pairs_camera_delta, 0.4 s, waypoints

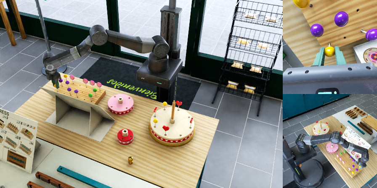R -597 -58 1997, 1 76 65, 75 42 -50, 27. Base. Camera 1346, -1 -76 -65

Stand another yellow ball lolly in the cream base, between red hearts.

position x=+6 y=-44 z=-44 rotation rx=+0.3 ry=-0.4 rz=-0.3 grip=-27 | base forward=+0 left=+0 turn_left=+0.0
